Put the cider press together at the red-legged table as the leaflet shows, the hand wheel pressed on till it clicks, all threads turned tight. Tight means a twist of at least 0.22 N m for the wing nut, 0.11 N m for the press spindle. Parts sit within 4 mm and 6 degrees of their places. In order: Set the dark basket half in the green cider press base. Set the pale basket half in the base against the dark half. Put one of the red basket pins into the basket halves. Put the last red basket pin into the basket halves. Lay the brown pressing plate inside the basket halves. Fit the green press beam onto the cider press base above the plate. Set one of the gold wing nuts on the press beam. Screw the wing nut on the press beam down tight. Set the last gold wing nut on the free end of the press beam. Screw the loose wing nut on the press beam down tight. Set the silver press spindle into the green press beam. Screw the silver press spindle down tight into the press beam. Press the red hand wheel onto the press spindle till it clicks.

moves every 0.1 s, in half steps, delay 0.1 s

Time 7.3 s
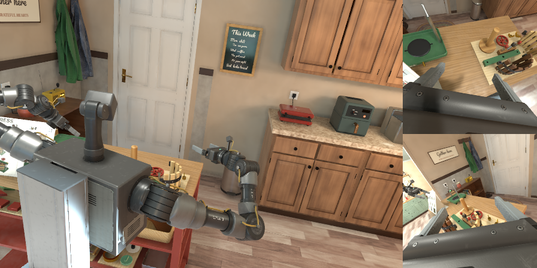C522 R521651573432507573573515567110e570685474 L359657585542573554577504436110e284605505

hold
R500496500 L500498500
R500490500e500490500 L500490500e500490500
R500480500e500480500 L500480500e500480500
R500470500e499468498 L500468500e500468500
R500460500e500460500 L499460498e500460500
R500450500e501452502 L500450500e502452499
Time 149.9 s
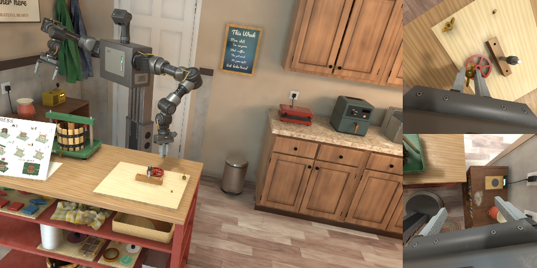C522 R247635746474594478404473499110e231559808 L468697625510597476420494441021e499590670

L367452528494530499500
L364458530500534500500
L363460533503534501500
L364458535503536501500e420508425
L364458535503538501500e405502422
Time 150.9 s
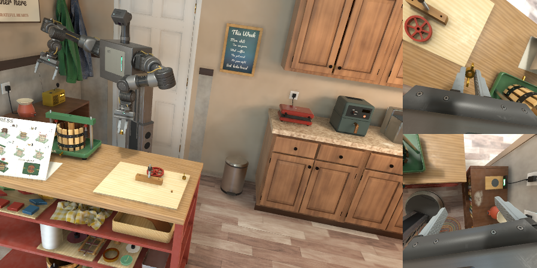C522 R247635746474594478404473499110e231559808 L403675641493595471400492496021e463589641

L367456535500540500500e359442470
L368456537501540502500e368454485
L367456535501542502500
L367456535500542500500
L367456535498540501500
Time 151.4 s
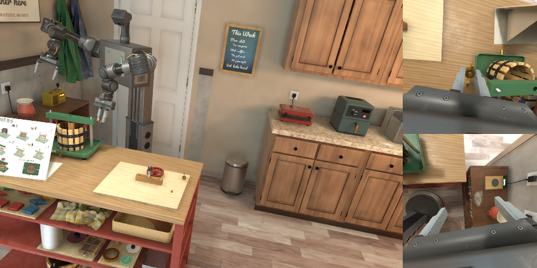C522 R247635746474594478404473499110e232559808 L371665649484595475405492531021e429574634

L365454537497538502500
L367456535497538502500e398470521
L368456537497536502500e401470526
L369456536497534502500e407468532
L369456536497534502500e410472537
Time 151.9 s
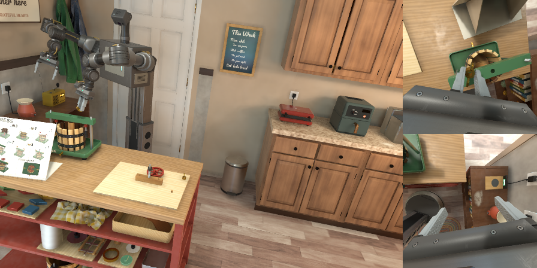C522 R247635746474594478404473499110e231559808 L338654658476595479420493560021e402567637

L371458535500532500500e410478541
L372462537503530493500e406482549
L377472536511526479500e385482569
L387484537517522463500e367478597
L397500535520518460500e360488615
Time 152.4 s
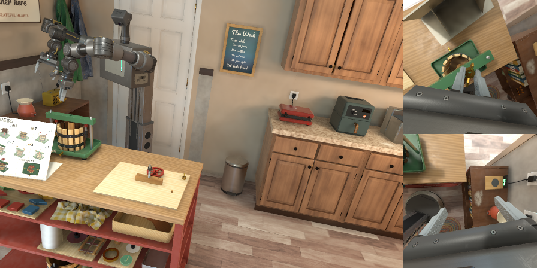C522 R248635746474594478404473499110e231559808 L307646666481598489437496578021e377561649

L413516530515514467500e372510617
L437534520510510482500
L464544510503506493500
L488546500
L501536497
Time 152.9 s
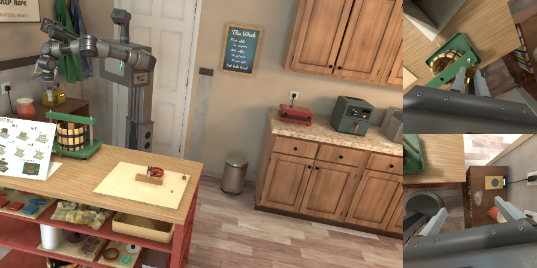C522 R247635746474594478404473499110e231559808 L290652672500600500445500583021e351564672

L502522496
L502514499
L498506501
hold
hold
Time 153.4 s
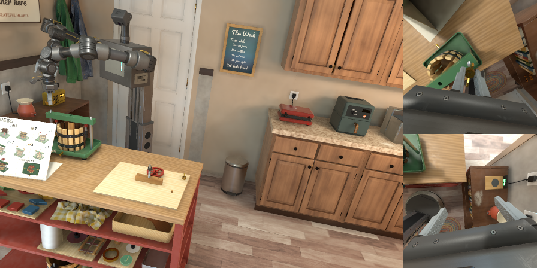C522 R247635746474594478404473499110e231559808 L290657672500600500445500583021e350568672

hold
hold
hold
hold
hold
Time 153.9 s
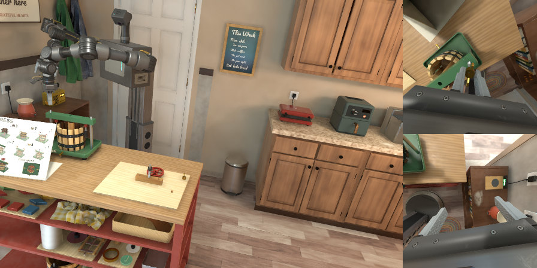C522 R247635746474594478404473499110e231559808 L290657672500600500445500583021e350568672

hold
hold
hold
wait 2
L500500500
L502504499
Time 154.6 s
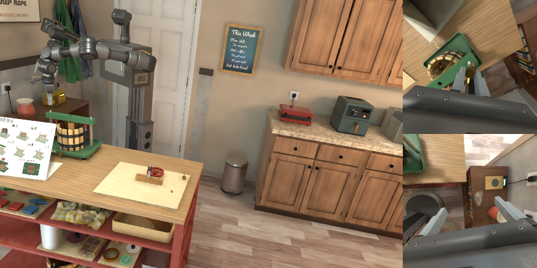C522 R247635746474594478404473499110e231559808 L290657672500600500445500583021e350568672

L502508496
L501510494502498499500
L500512496
L500512500
L500512500
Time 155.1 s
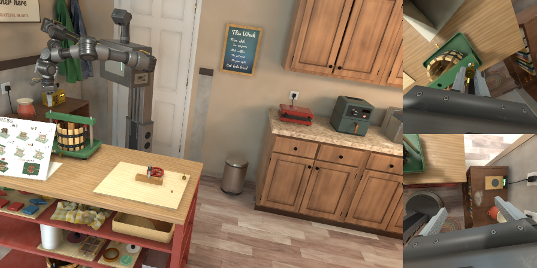C522 R247635746474594478404473499110e231559808 L290659671500600500444500583021e349570672

L502512499
L502512499
L502512499
L500512500
L500512500
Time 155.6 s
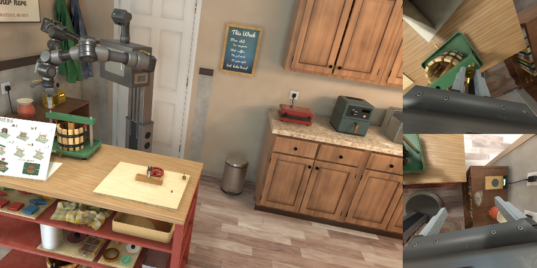C522 R247635746474594478404473499110e231559808 L290662671500600500444500583021e349572671

L501512502
L501512502
L502512499
L502512499
L500512500
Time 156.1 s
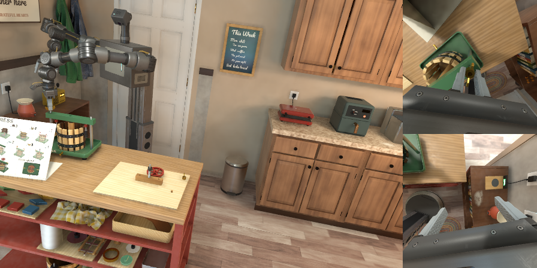C522 R247635746474594478404473499110e231559808 L290665671500600500444500583021e349574671

L500512500
L500510500
hold
hold
hold
L501504497501500502534
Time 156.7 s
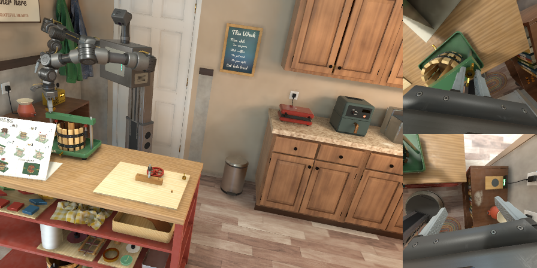C522 R247635746474594478404473499110e231559808 L290667671500600500444500583021e348576671

hold
hold
hold
hold
hold
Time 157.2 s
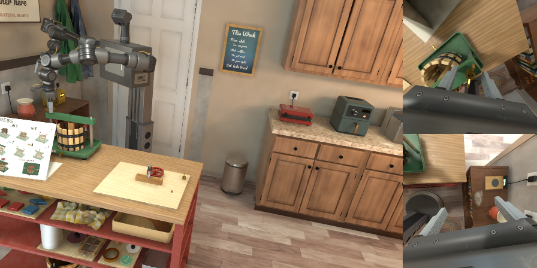C522 R247635746474594478404473499110e231559808 L290668671500600501444499583055e349576671

L512500500
L534500498
L551500492
L553500483
L541500475500500500500
